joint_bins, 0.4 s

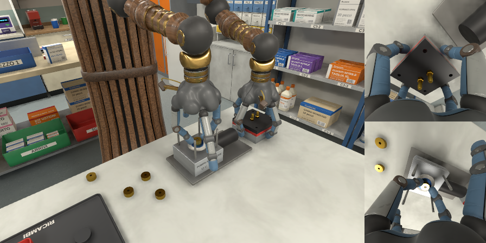R joints -84 45 76 70 -43 -85 -74, 534 231 95, 0 0 -100, -3 100 0, 22, tips 0 -20 179, 132 0 168, 6 21 179, -132 0 168. L joints -64 -33 64 101 29 -86 116, 427 472 23, 0 0 -100, 40 -92 0, 106, tips 0 63 180, 64 0 180, 0 -63 179, -62 0 179. Torso joints 600. Camera 1040 97 472, -84 15 -52, 21 98 -5

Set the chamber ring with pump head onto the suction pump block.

128 128 128 128 128 128 128 47 128 123 128 137 128 121 124 132 128 119 128 121 128 128 128 128 128 128 128 117 128 117 125 111 128 123 128 145 123 145 128 123 128
